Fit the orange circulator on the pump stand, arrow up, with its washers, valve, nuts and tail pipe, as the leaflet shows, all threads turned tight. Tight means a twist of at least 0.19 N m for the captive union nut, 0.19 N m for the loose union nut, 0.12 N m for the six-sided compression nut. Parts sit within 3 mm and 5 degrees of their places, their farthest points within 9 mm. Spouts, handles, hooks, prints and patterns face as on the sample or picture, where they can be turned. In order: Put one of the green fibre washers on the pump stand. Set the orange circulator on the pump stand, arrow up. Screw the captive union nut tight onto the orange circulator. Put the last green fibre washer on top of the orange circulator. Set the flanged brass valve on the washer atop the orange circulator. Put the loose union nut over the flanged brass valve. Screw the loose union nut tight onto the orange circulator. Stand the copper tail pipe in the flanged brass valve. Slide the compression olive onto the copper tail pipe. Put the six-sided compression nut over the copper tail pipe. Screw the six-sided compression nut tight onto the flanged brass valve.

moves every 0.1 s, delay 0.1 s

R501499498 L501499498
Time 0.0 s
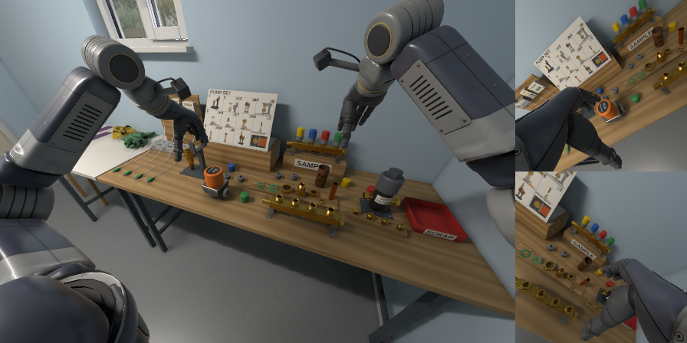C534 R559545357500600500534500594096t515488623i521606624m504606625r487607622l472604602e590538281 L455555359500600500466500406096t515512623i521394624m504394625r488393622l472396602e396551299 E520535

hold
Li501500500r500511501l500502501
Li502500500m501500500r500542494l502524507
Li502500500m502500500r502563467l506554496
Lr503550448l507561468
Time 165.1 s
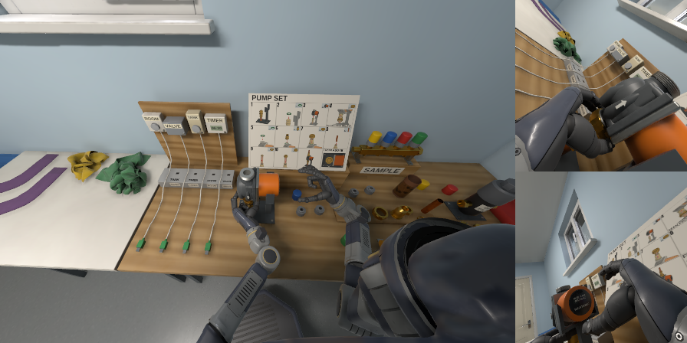C548 R541622340400500502502429571089t515495624i524599625m506598626r490540566l479539559e562633253 L492639341521500598598499479050t515486624i524421625m505422625r490458556l478459551e466632223 E486549

hold
Lt500479497i499511499m501510498
Lt500491499i500504500m501504499
Lt500501500i500499500m500499500
Lt500502500i500498500m500498500
Lt500503500i500498500m500498500
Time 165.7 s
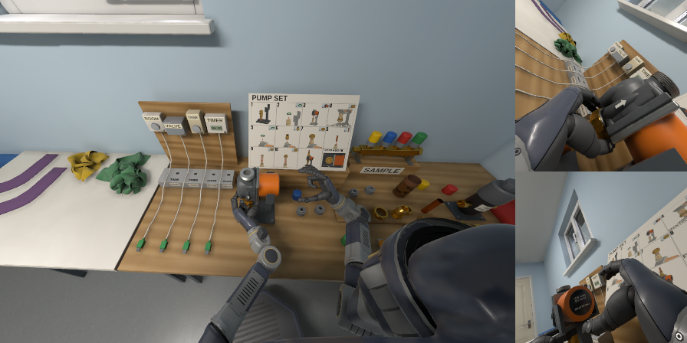C548 R541622340400500502502429571089t515495624i524599625m506598626r490540566l479539559e562633253 L493638341521500598598500479054t515488624i524418625m505419626r490457556l478459551e466631223 E486549

Lt500504500i500497500m500497500
hold
L499500499500500500500
Li500501500
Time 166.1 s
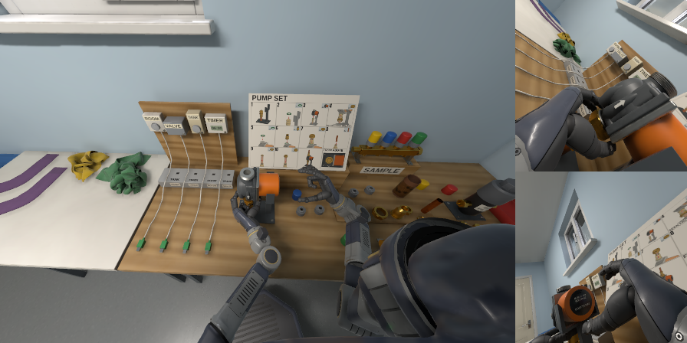C548 R541622340400500502502429571089t515495624i524599625m506598626r490540566l479539559e562633254 L493638341522500598598500478060t515491624i524416625m505416626r490457556l478459551e466632224 E486549

L498500499500503500500i500501500
L498500499500508500500m501500500r500502503l500500503
L496500500500515500500t500499500r500503504l500501503
L495499500500523500500r500502506l501503504
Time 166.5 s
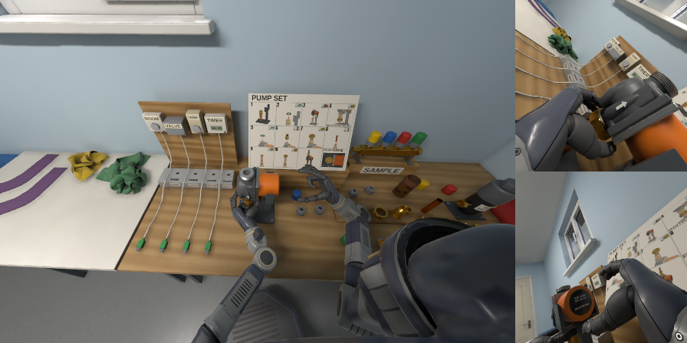C548 R541622340400500502502429571089t515495624i524599625m506598626r490540566l479539559e562633254 L493638341530500595595500470060t515492624i524416625m505416626r490458558l478459552e462632223 E486549

L495499500500527500500l501502503
L496499501500528500500r500500504l501501503e436495511
L496499502500528500500m501500500r500499503e446491509
L496500501500528500500r500500502l500500502
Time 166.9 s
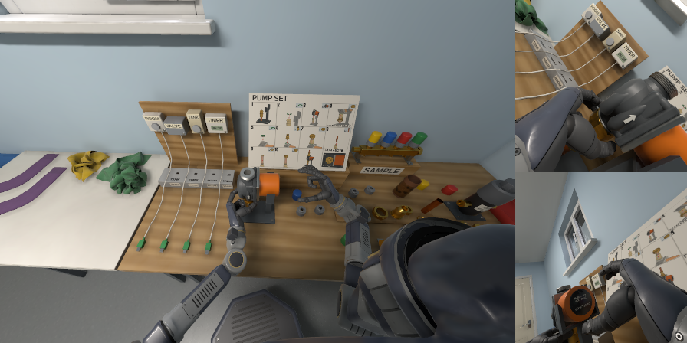C548 R541622340400500502502429571089t515495624i524599625m506598626r490540566l479539559e563633254 L493638341565500576576500435059t515491624i524416625m506416626r490460563l479461557e435633226 E486549

L497500501500528500500r500500502l500500502
L497500502500528500500
L497500504500528500500l500500501e442453561
L497499505500528500500e457444568
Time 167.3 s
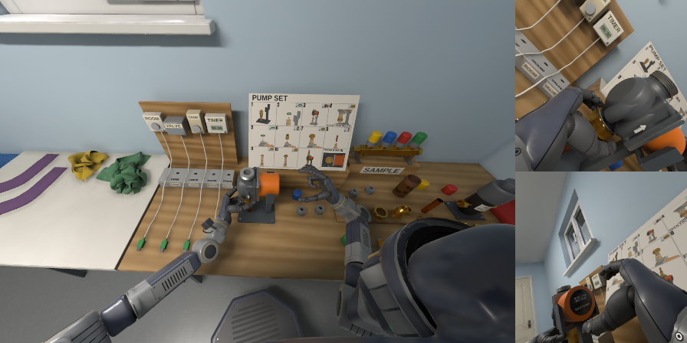C548 R541622340400500502502429571089t515495624i524599625m506598626r490540566l479539559e563633254 L493638341591500542542501409060t515491624i524416625m506416626r490460566l479461559e410623239 E486549

L498499504500527499500e474438572
L499498503500527499500
L499498504500528500500
L500498504499528500500
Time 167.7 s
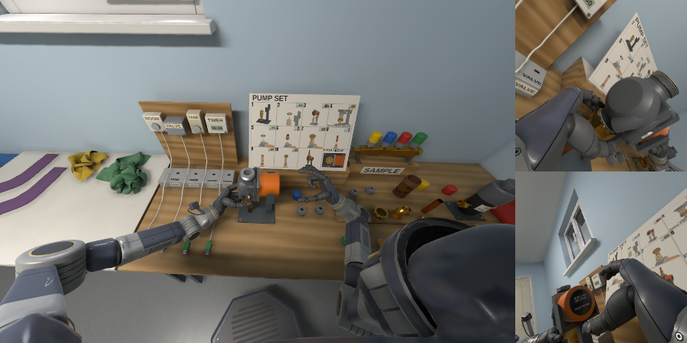C548 R541622340400500502502429571089t515495624i524599625m506598626r490540566l479539559e563633253 L493639341600500501501501400060t515491624i524416625m507416626r490460566l478461559e398598269 E486549

L500498503499524499500e525484532
L500498502500518499500
L500499500500510500500e513502508
hold
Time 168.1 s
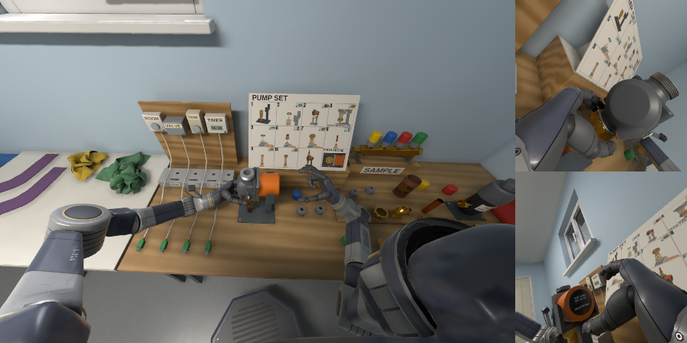C548 R541622340400500502502429571089t515495624i524599625m506598626r490540566l479539559e562633253 L493638341595500468468501405060t515491624i524416625m507416626r490460566l478461559e408588285 E486549

hold
L499500499500500500500
hold
hold
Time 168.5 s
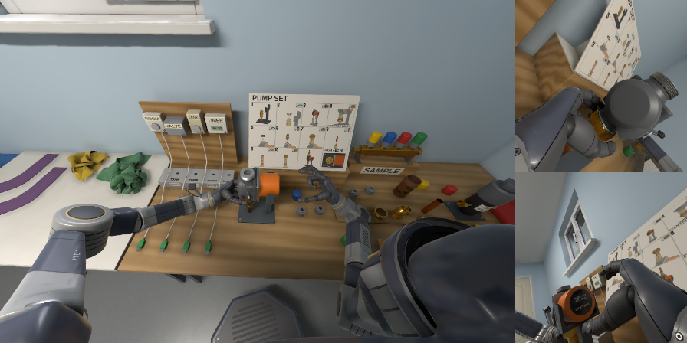C548 R541622340400500502502429571089t515495624i524599625m506598626r490540566l479539559e563633253 L493638342594500467467500406060t515491624i524416625m507416626r490460566l478461559e409589285 E486549

L500499499t500498500i500503500m500503500
Lt500495500i500505500m500505500e498503497
L500498498500498500500i500505500m500505500
L499499498499495500500t501500500i500501500m500506500e492507491
L499499497500490500500t501492500i499504500m500505499r500500499
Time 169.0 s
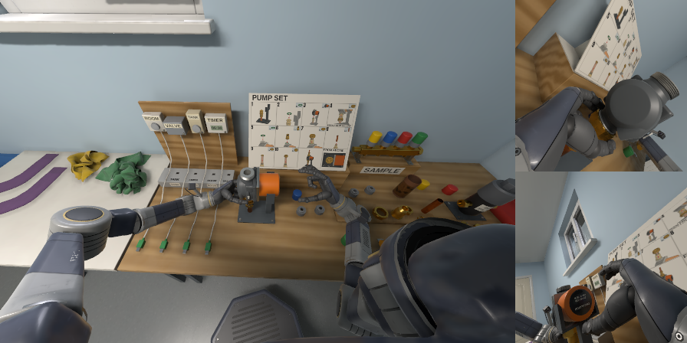C548 R541622340400500502502429571089t515495624i524599625m506598626r490540566l479539559e562633253 L493638341595500468468500405054t515488624i524419625m507419626r490460566l478461559e407589284 E486549

L499500496500485500500t501481498i499509499m500509497r500500497l501499498
L498500494500478500500t502473495i499513498m499512496
L498500494500472500500t501475495r500500497l501499497
L499500493500470500500t501474495i499515498m499515496r500500497
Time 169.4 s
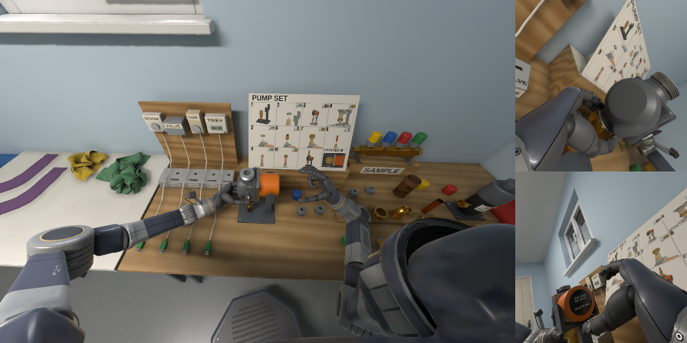C548 R541622340400500502502429571089t515495624i524599625m506598626r490540566l479539559e562633253 L493638341600500490490500400050t515486625i524420625m507420626r490459563l479460557e399596272 E486549

L499500493500470500500l500500498e520561425
L499500494500472500500r500500497l500500498e541558426
L500500493500474501500e559551429
L500500494500475501500r500499497l500499498e567538440
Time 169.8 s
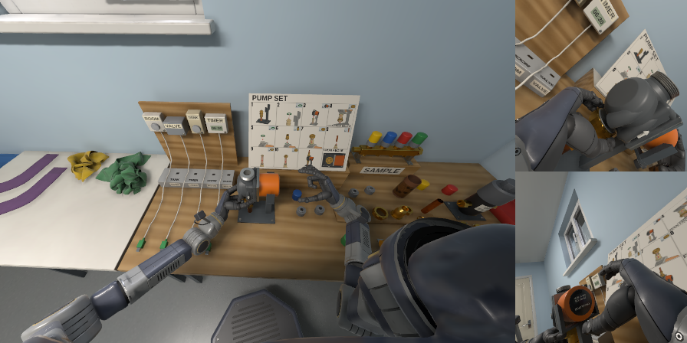C548 R541622340400500502502429571089t515495624i524599625m506598626r490540566l479539559e562633253 L493639341592500538538499408049t516485624i525420626m505421626r490460560l479460554e414626233 E486549

L501498495501477500500e560522459
L501497496502479500500t499476495i498517497m501515496r500499498l500499498e541510480
L501497496501477500500e526506496
L502497496500473500500e527505505
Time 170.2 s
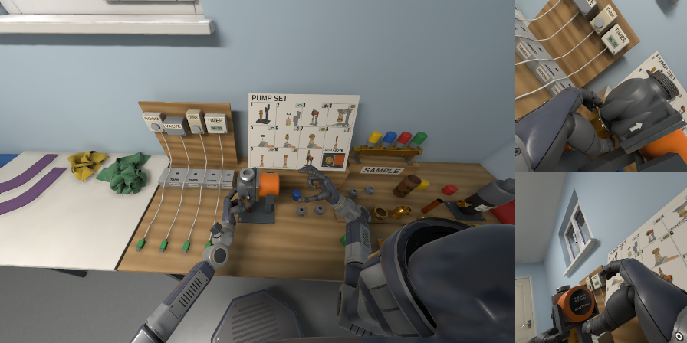C548 R541622340400500502502429571089t515495624i524599625m506598626r490540566l479539559e562633253 L493638341577500564564500423049t516485625i524420626m505421625r490459558l478459552e431632223 E486549

L503498495500470500500i498515498r499499499l500499499
L504499495501469501500e560502500
L503499495501472501500
L503499495500478501500t501473495m501512497r500499499
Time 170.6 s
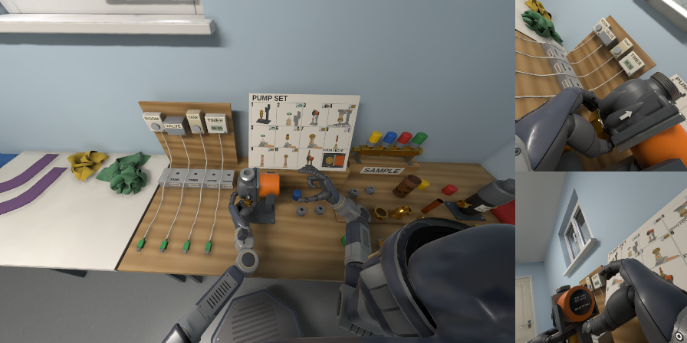C548 R541622340400500502502429571089t515495624i524599625m506598626r490540566l479539559e563633253 L493638341542500591591499458049t515486624i524421625m505422625r490458556l478458551e449634224 E486549

L502498497501486501500
hold
hold
Lt499474494m502513496
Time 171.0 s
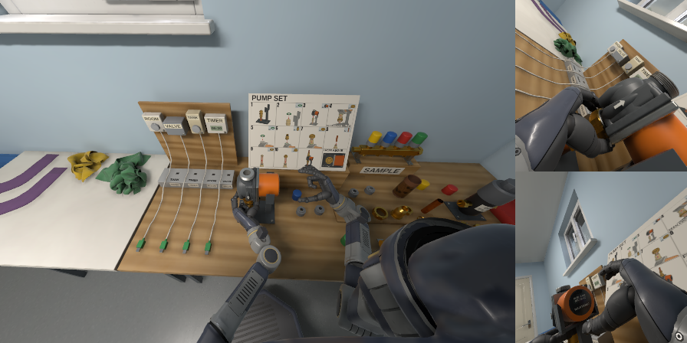C548 R541623340400500502502429571089t515495624i524599625m506598626r490540566l479539559e562633253 L493638341521500598598499479049t515485625i524421626m505421626r490457556l478458551e466632223 E486549

hold
L499499498500500500500
hold
hold
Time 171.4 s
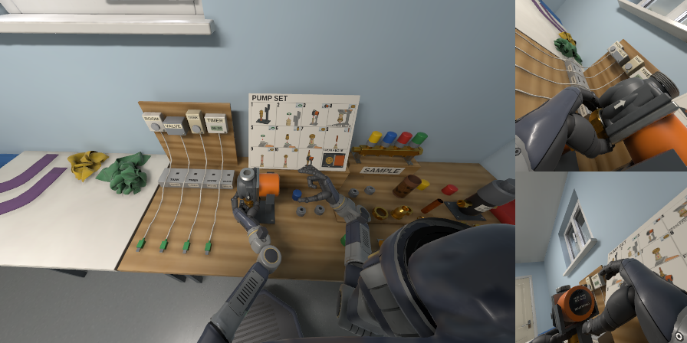C548 R541622340400500502502429571089t515495624i524599625m506598626r490540566l479539559e562633253 L493638341521501598598498479049t515485624i524421626m506421625r490457556l478458551e466631223 E486549

hold
Lt499484498i499509499m501508498
L500498497t500497500i500502500m500501500
Lt500501500i500499500m500499500
L500498497501501501500t500502500i500498500m500498500
Lt500503500i500497500m500497500
Lt500504500i500496500m500497500
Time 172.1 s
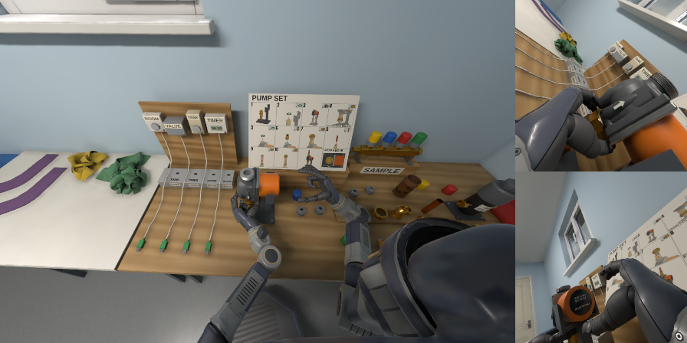C548 R541622340400500502502429571089t515495624i524599625m506598626r490540566l479539559e562633253 L493638341521501598598499479055t515488624i524418626m505418626r490457556l478458551e466632223 E486549

hold
Li500499500
L499500500500501500500i500501500
L498500500500505500500r500502504l501502503
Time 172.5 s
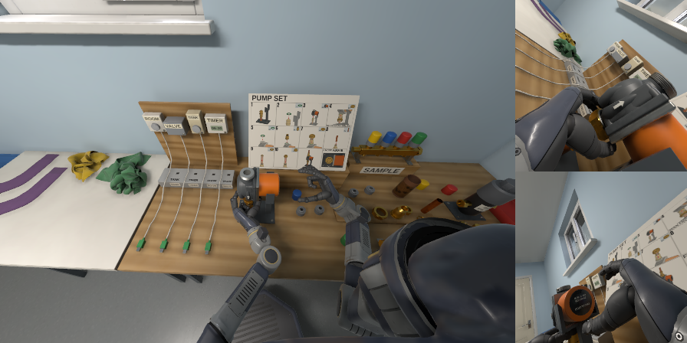C548 R541623340400500502502429571089t515495624i524599625m506598626r490540566l479539559e562633254 L493638341522501598598500478061t515491624i524415626m506415626r490457556l478458551e465632224 E486549

L497500499501511500500t500499500r500501504l500501503
L495500499501519500500m501501500r500502507l500501504
L494499500500526500500l500501502
L495498501500528500500i499500500r500500503l500500502
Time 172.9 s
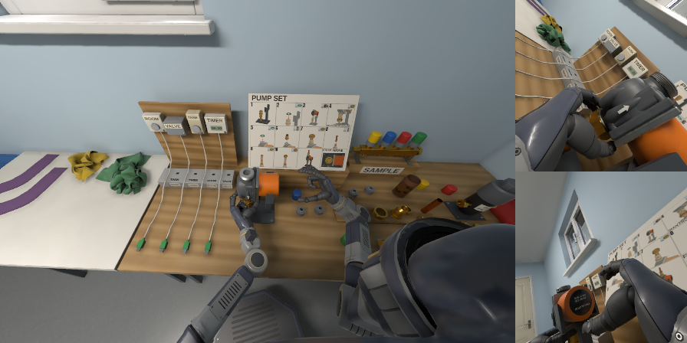C548 R541622340400500502502429571089t515495624i524599625m506598626r490540566l479539559e562633254 L493638341542500591591500458060t515491624i524416626m506416626r490459562l478459555e453634223 E486549

L496499502500528500500r500500502l501502503e443493509
L497500502500528500500r500500502l501501504
L496500501500528500500r500500502
L497500501500528500500r500500502
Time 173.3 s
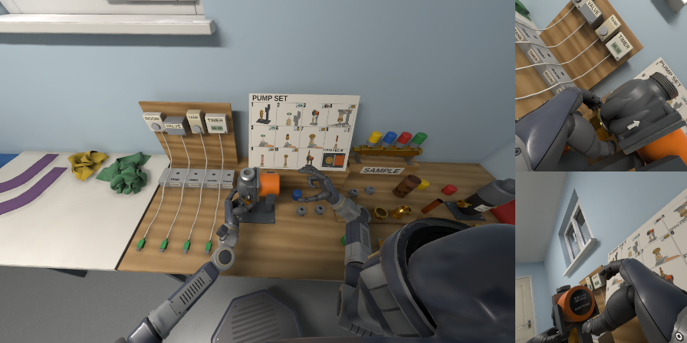C548 R541622340400500502502429571089t515495624i524599625m506598626r490540566l479539559e563633254 L493638341576500565565500424060t515491624i523416626m506416626r490460565l479461558e427631228 E486549

L497500503500528500500e438460555
L497500504500528500500m500500499e447448566
L497499504500527499500e462439572
L498498504500527499500
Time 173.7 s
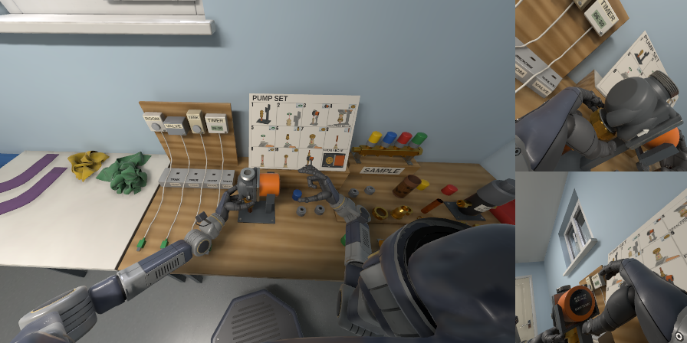C548 R541622340400500502502429571089t515495624i524599625m506598626r490540566l479539559e563633253 L493639341596500527527500404060t515491624i523416626m506416625r490460566l479461559e402615249 E486549

L499498504500528499500
L500498504500528500500
L500498504500526500500e525474540
L500498503499521500500e524491525
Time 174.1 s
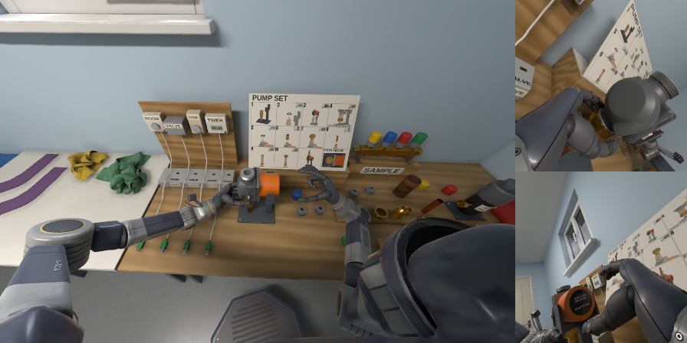C548 R541622340400500502502429571089t515495624i524599625m506598626r490540566l479539559e563633253 L493638341599500485485501401060t515491624i523416626m506416625r490460566l479461559e401590278 E486549

L500499501499515500500
L500499499
hold
hold
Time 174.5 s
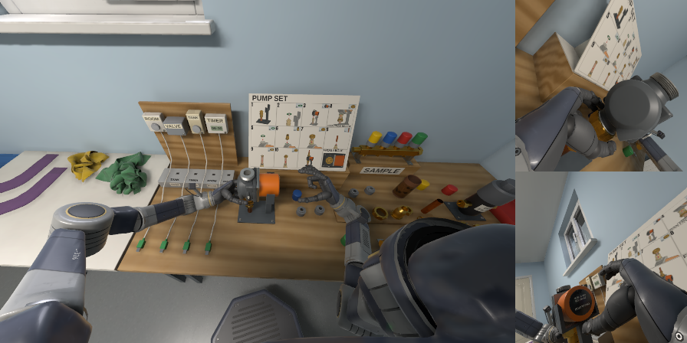C548 R541623340400500502502429571089t515495624i524599625m506598626r490540566l479539559e562633253 L493638341594500467467500406060t515491624i523416626m506416625r490460566l479461559e409588285 E486549

L499500499500500499500t500498500i500501500m500502500e500506497
L499500499t500495500i500504500m500505500e499508495
L499500499500498500500e496506494
L499499498500495500500t500496500i500504500m500501500e492505491
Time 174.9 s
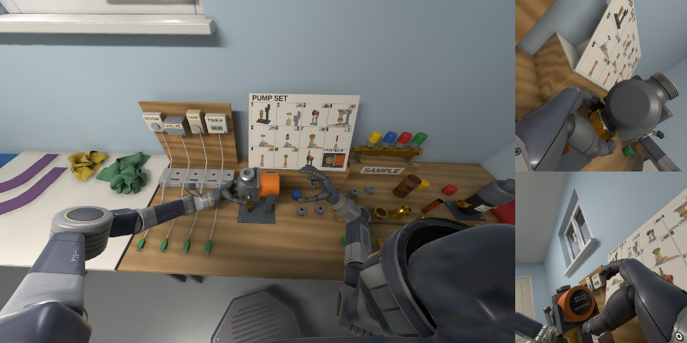C548 R541622340400500502502429571089t515495624i524599625m506598626r490540566l479539559e563633253 L493638341594499467467500406055t515488625i523418626m506418625r490460566l479461559e408589284 E486549

L499499497501490500500t500501500i500505500m500499500
L499499496501485500500t500496500i500502500m500503500
L498500495500478500500t501485498i500506499m500508499r500500497l500500498
L499500494500472500500t502475496i499511498m500512497
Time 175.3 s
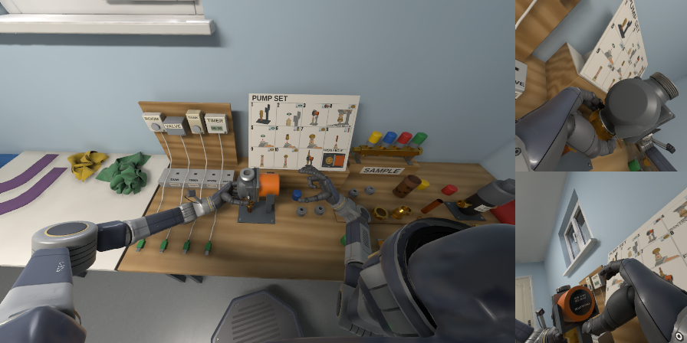C548 R541623340400500502502429571089t515495624i524599625m506598626r490540566l479539559e562633253 L493638341599500485485500401054t515488625i524419626m506419625r490460566l479461559e402593277 E486549

L499500493500470500500t501474495i499513498m499513497r500500497l501500497
L499500493500471500500t501474495i499515498m499515497r500500497e519561426
L499500494500472500500r500500497l501499498e539558427
L499500494500473500500i498516498r500500497l500500498e557549431
